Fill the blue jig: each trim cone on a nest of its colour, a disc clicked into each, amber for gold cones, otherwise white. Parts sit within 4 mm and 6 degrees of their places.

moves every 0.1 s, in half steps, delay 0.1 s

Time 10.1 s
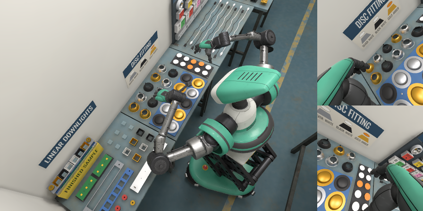C560 R549760484499600500429500571096t515488623i521606624m504606625r487607622l472604602e639746500 L493769410500600501571501429096t515512623i521394624m504394625r487393622l472396602e483763322

hold
B499500503
B497500511
B495501523
B492501536
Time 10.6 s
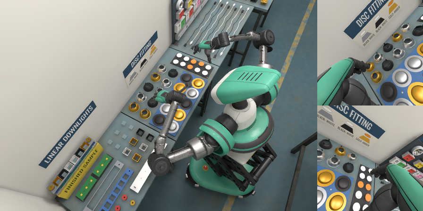C560 R548761483499600500428500569096t515488623i521606624m504606625r487607622l472604602e638746500 L493769408500600501572501431096t515512623i521394624m504394625r487393622l472396602e484763321

R500498496 B489502547
B487502557
B486502564
B484501571
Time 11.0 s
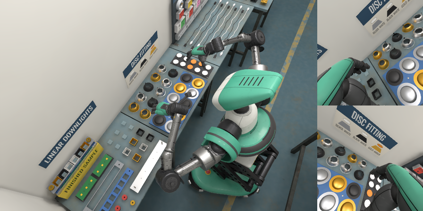C560 R536760470499600500419500558096t515488623i521606624m504606625r487607622l472604602e624746500 L492769388500600501581501442096t515512623i521394624m504394625r487393622l472396602e495763303

B482501577
B481501581
B481502582
B482502581
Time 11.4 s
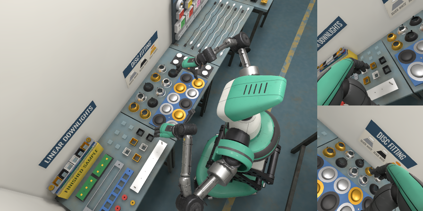C560 R522760447500600500408500539096t515488623i521606624m504606625r487607622l472604602e602746496 L498769357500600501592501461096t515512623i521394624m504394625r487393622l472396602e518763276

B482502579
B483501575
L502498502 B484502569
B486501562
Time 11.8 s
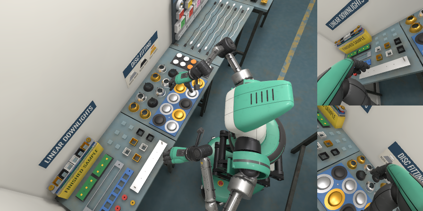C560 R513760421500600500401500517096t515488623i521606624m504606625r487607622l472604602e580746487 L510769328499600501598501483096t515512623i521394624m504394625r487393622l472396602e549763253

B488501553
B491501543
B493502531
B496501519
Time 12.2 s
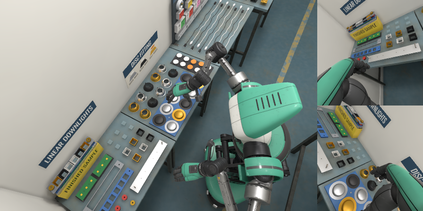C560 R511760404500600500400500503096t515488623i521606624m504606625r487607622l472604602e566746478 L521769312499600501600501497096t515512623i521394624m504394625r487393622l472396602e572763242

hold
hold
hold
hold
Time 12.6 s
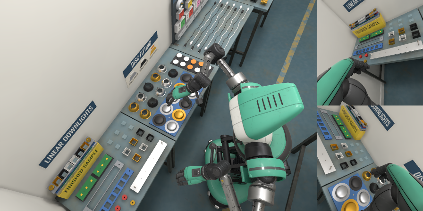C560 R511760402500600500400500501096t515488623i521606624m504606625r487607622l472604602e563746475 L522769309499600500600501499096t515512623i521394624m504394625r487393622l472396602e577763240

hold
hold
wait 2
Rm500498500
Ri498500500m500481499r500489501l500498501
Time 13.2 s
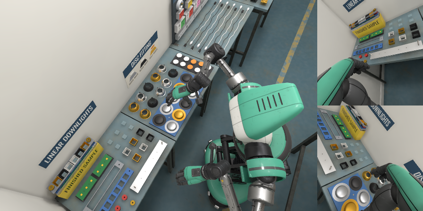C560 R511760401500600499400500501096t515488623i521606624m504606625r487607622l472604602e563746476 L522769309499600500600501499096t515512623i521394624m504394625r487393622l472396602e577763240

Ri496500500m500456485r500458494l502476507
Ri495500500m502444462r502436467l506446496
Rm502458456r503448447l507438468
Ri498500500m502482468r502476456l504462454
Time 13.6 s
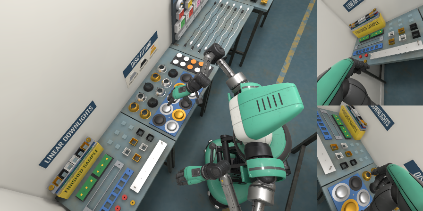C560 R511760401500600499400500501081t515488623i517606624m504562610r488564614l474578609e563746476 L522769309499600500600501499096t515512623i521394624m504394625r487393622l472396602e577763240

Rm501496486l502488462
Rm500499494l500500484
Ri500499500m500500496r500501495l501500494
R492508504500504500500t500506501i500494501m500500497
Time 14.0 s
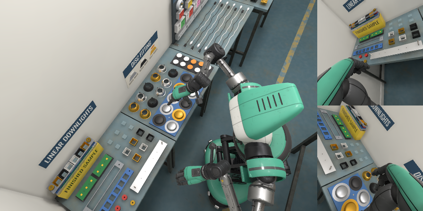C560 R511760401500600499400500501072t515488623i516605624m506544578r490540571l479539562e563746476 L522769309499600500600501499096t515512623i521394624m504394625r487393622l472396602e577763240

R476520509500510500500t500511501i500489501
R453538517500518500500t500512501i499491501r500500499
R433554524500526500500t500506500i500493500
R423566528500532500500t500506500i500495500
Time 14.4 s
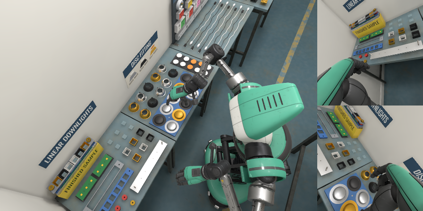C560 R506764403500600499400500507057t515498624i515595625m506544575r490540566l479539559e562748475 L523769309499600500600501499096t515512623i521394624m504394625r487393622l472396602e577763240

R419568529500534500500t500508501i500491501m500500499r500500499
R419568529500534500500t501522500i501478500m500500497r500500497l500501498e475514483
R419568529502534502500t499500500i500501500m500499500r500500499l500500501
R419568529502532502500t500495499m500500501r500500501l500500501
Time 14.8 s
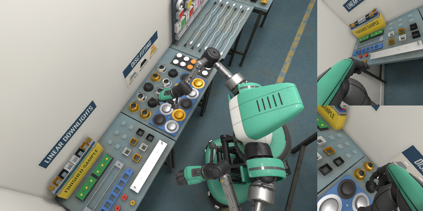C560 R489778409501600499405501530040t515509625i515583626m506544574r490540565l479539559e557752473 L522769309499600500600501499096t515512623i521394624m504394625r487393622l472396602e577763240

R417568529502532502500
R417568529500534502500
R417568529500534502500e461520461
R419570529500534502500e459520455
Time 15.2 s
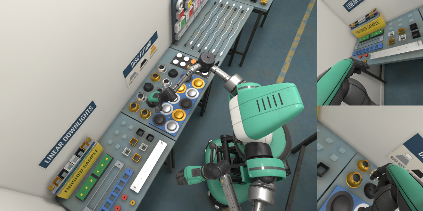C560 R472793415501600500414501552048t515504624i515590625m506544575r490540566l479539560e550756467 L522769309499600500600501499096t515512623i521394624m504394625r487393622l472396602e577763240

R423570528502534502500e460524451
R439566520502526502500e469524459
R464556513e483518475
R486536506e494512492
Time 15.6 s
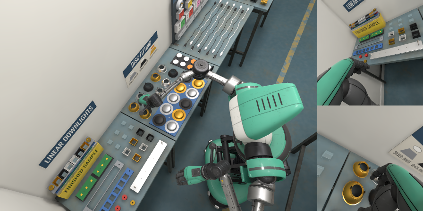C560 R457807421501600500428501569049t515504624i515590625m506544575r490540566l479539560e542761457 L522769309499600500600501499096t515512623i521394624m504394625r487393622l472396602e577763240

R498514502
hold
hold
hold
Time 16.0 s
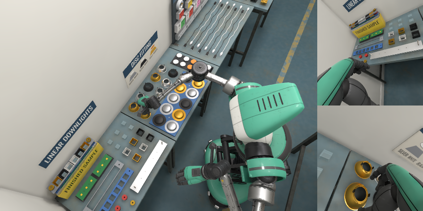C560 R455812422500600500429500570049t515504624i515590625m506544575r490540566l479539560e542762456 L523769309499600500600501499096t515512623i521394624m504394625r487393622l472396602e577763240

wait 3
R500498500
hold
hold
R500502500
R500514500
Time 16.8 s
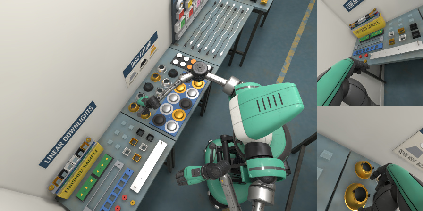C560 R455812422500600500429500570049t515504624i515590625m506544575r490540566l479539560e541762456 L522769309499600500600501499096t515512623i521394624m504394625r487393622l472396602e577763240

R500528500
R500540500
R500546500500498500500t500504500i500497500
R500544500t500507500i500495500
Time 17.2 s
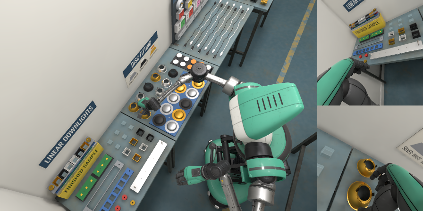C560 R455818422500600500429500570049t515504624i515590625m506544575r490540566l479539560e541764456 L522769309499600500600501499096t515512623i521394624m504394625r487393622l472396602e577763240

R500536500i500495500
R500520500t500502500i500499500
Rt500505500i500495500m500500499r500500499l500500499
R500502500t500510500i500489500m500500497r500500497l501500497
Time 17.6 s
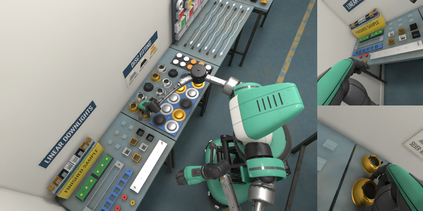C560 R455824422500600500428500570042t515509624i515587625m506544574r490540566l479539560e541768456 L523769309499600500600501499096t515512623i521394624m504394625r487393622l472396602e577763240

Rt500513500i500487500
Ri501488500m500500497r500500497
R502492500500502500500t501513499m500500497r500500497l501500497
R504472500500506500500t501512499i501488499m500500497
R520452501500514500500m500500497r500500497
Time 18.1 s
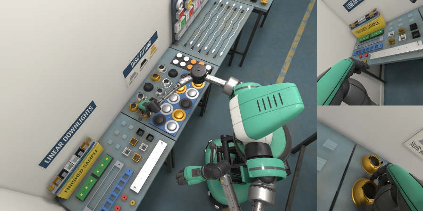C560 R455824422500600500429500570038t515511624i515585626m506544571r490540562l479539556e541768456 L523769309499600500600501499096t515512623i521394624m504394625r487393622l472396602e577763240

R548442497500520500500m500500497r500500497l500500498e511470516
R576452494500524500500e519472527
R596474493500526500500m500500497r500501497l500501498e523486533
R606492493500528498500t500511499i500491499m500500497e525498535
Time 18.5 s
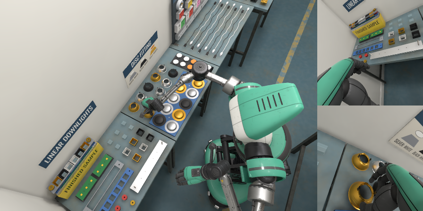C560 R464814421500600500438500578027t516518624i516576625m506544567r490540559l479539553e543763459 L522769309499600500600501499096t515512623i521394624m504394625r487393622l472396602e577763240

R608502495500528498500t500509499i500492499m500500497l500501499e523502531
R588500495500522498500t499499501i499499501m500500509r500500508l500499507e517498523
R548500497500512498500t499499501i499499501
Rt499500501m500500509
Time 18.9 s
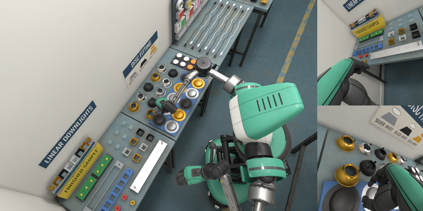C560 R484813420499600500453499588013t516528623i515567624m506544566r490541559l479540553e548763466 L522769309499600500600501499096t515512623i521394624m504394625r487393622l472396602e577763240

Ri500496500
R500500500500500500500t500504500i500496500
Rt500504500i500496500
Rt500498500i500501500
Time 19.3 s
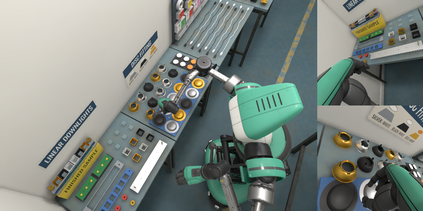C560 R486813420500600500454500589012t515528624i515566625m506543574r490541566l479539559e548763466 L522769309499600500600501499096t515512623i521394624m504394625r487393622l472396602e577763240

Rt500491500i500508500
Rt500485500i500514500
Rt500482500i500518500
Rt500482500i500518500
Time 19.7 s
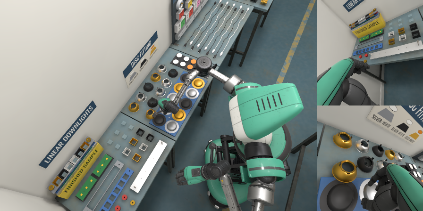C560 R486813420499600500454500589022t515521624i515572625m506544574r490541566l479539559e548763466 L522769309499600500600501499096t515512623i521394624m504394625r487393622l472396602e577763240

hold
hold
hold
hold
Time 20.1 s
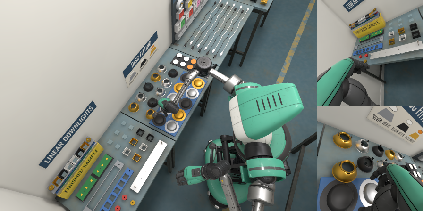C560 R486813420499600500454500589048t515504624i515590625m506544574r490541566l479539559e548763466 L522769309499600500600501499096t515512623i521394624m504394625r487393622l472396602e577763240

hold
R492482502498494496500
R480468503494488492500
R450470504492482488500
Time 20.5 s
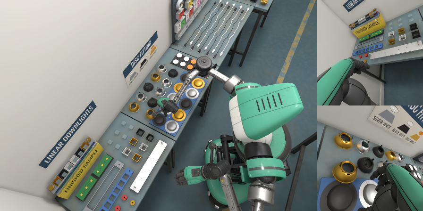C560 R485811420501600499452501588049t515503624i515590625m506544574r490541566l479539559e548762466 L522769309499600500600501499096t515512623i521394624m504394625r487393622l472396602e577763240

R422482506489476484500
R408496507487474482500
R410506507486476486500
R434522506492482492500e477504467
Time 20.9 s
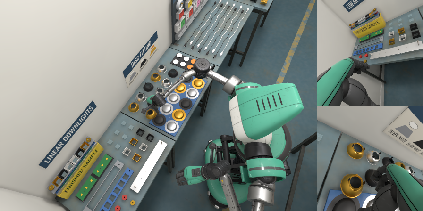C560 R470808421514599492440515578049t515503624i515590625m506544574r490541566l479539559e545761461 L522769309499600500600501499096t515512623i521394624m504394625r487393622l472396602e577763240

R464530503496492498500
R486522502
hold
R500500500
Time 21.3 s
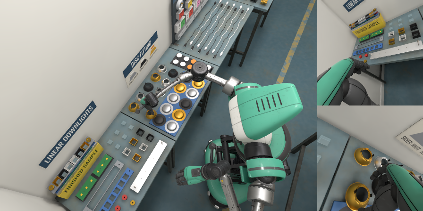C560 R462813421517598490436519574049t515503624i515590625m506544574r490541566l479539559e541763457 L522769309499600500600501499096t515512623i521394624m504394625r487393622l472396602e577763240

hold
hold
hold
R504510498500498500500
R506522496
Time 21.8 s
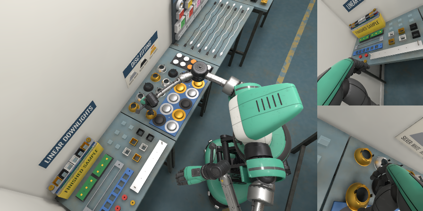C560 R462813421517598490436519574049t515503624i515590625m506544574r490541566l479539559e541763457 L522769309499600500600501499096t515512623i521394624m504394625r487393622l472396602e577763240

R506534496
R506536496500498500500t500503500i500497500
R508534496t500505500i500495500
R508528496t500505500i500495500
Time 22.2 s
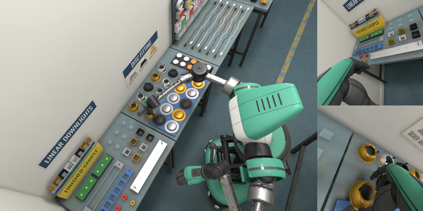C560 R464820421517598490435519573047t515505624i515589625m506544574r490541566l479539559e542765457 L522769309499600500600501499096t515512623i521394624m504394625r487393622l472396602e577763240

R504516496t500501500i500499500
Rt500505500i500495500m500500499
R500502500t501509500i501490500m500500497r500500497l500501498
Rt501512500i501487500l501500497
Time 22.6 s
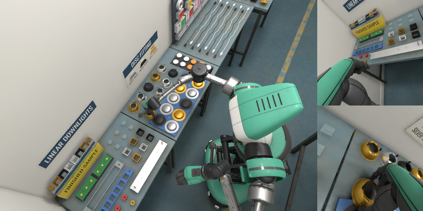C560 R464823420517598490435519573042t515508624i515586625m506544574r490541566l479539559e542767458 L523769309499600500600501499096t515512623i521394624m504394625r487393622l472396602e577763240

Rm500500497l501501497
R502498500t501513499i501488499m500500497r500500497l501501498
R506482500502504500500m500500497l501500498
R514464498506510502500m500500497r500500497l500500498
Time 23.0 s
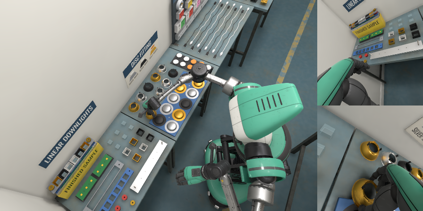C560 R465822420517598490435519573039t515510624i515584625m506544570r490541562l479540556e542767458 L522769309499600500600501499096t515512623i521394624m504394625r487393622l472396602e577763240

R540452497508518506500e510474512
R572456494508524508500m500500497r500500497l500500498e521478529
R594472495508528508500e527484535
R604490495508528508500m500500497r499501497l500501498e527494535
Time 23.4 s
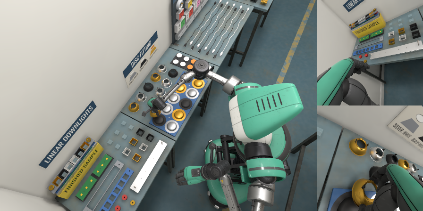C560 R475814419511599493445512583038t515510624i516583625m506544567r491541559l479540554e544763461 L522769309499600500600501499096t515512623i521394624m504394625r487393622l472396602e577763240

R608498495508528506500e525480529
R610500493508528506500t501510500m500501498l500501499e523462521
R608498493508530508500e522448513
R602500495506528508500m500501498r500502499l500501499e518450505
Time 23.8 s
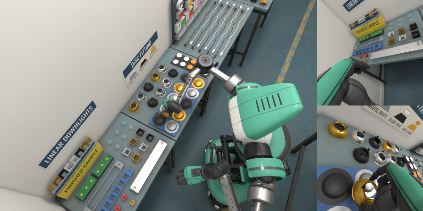C560 R496814418504600497462504592038t515510624i516583625m506544564r490541557l478541552e550759467 L522769309499600500600501499096t515512623i521394624m504394625r487393622l472396602e577763240

R580508496504520504500e512460500
R554516498502512500500e506474498
R526512499e502486498
hold
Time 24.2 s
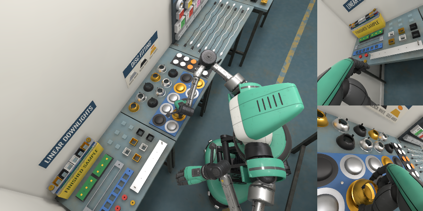C560 R511816418499600500474500596039t515510625i516583625m506545562r490543556l478542551e553751468 L523769309499600500600501499096t515512623i521394624m504394625r487393622l472396602e577763240

R502500500
hold
R500502500
R500510500
R500520500
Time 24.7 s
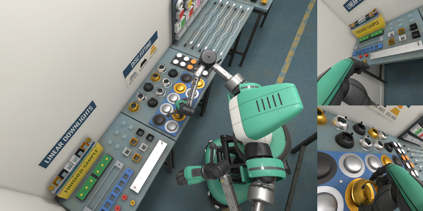C560 R511816418500600500474500597039t515510625i516583625m506545562r490543556l478542551e553750468 L523769309499600500600501499096t515512623i521394624m504394625r487393622l472396602e577763240

R500526500
R500524500t500508500i500492500
R500516500t500503500i500497500
Rt500499500i500501500
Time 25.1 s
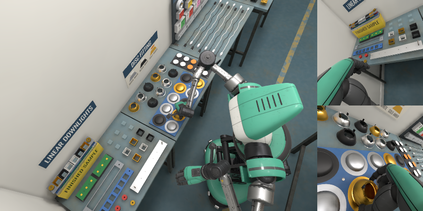C560 R511821418500600500474500596039t515510625i516583625m506545562r490543556l478542551e552752468 L522769309499600500600501499096t515512623i521394624m504394625r487393622l472396602e577763240

R502502500t500499500i500501500
Rt500498500i500502500
Rt500498500i500502500
Rt500494500i500506500m500499502r500499501l500499501
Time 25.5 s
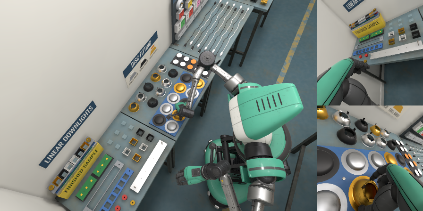C560 R511822418500600500474500597043t515508625i515586625m506545562r490543556l478542551e552753468 L522769309499600500600501499096t515512623i521394624m504394625r487393622l472396602e577763240

Rm500499506r500499502l500500503
Rt500497500i500503500m500500507r500498506l500499504
R500498500m500500506r500499504l501497504
R500482500m500500506r500499507l501498505
R498460500500498500500e508472500
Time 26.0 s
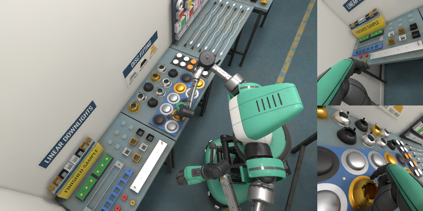C560 R511822418500600500474500596049t515503625i515591625m506544569r490541561l478540555e552753468 L522769309499600500600501499096t515512623i521394624m504394625r487393622l472396602e577763240

R484440509500496500500m500500503e518452499
R465430519500494500500r500500502l500500502
R441450534500494500500m500500501
R418476547500494500500
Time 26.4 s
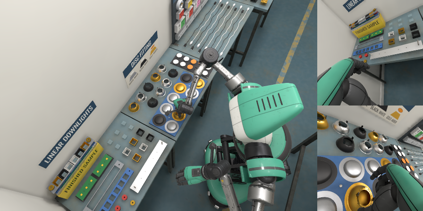C560 R508811419500600500471500596049t515503625i515591625m506544574r490541565l478539559e555746468 L523769309499600500600501499096t515512623i521394624m504394625r487393622l472396602e577763240

R408496555500494500500e498504500
R406500555502494502500e492502494
R406500553502494502500e488502490
R406502553500492502500e484512490
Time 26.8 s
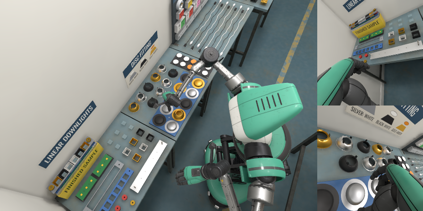C560 R490808430501600500467501595049t515503625i515591625m506544574r490541566l478539560e555746468 L522769309499600500600501499096t515512623i521394624m504394625r487393622l472396602e577763240

R408508553500492502500e478520487
R412514551502494502500
R439528536502496502500
R469538517
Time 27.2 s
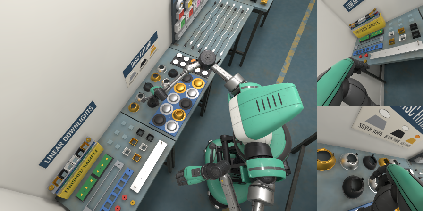C560 R471809441501600500463501593049t515503625i515591625m506544574r490541566l478539560e551749465 L522769309499600500600501499096t515512623i521394624m504394625r487393622l472396602e577763240

R490530506
hold
hold
hold
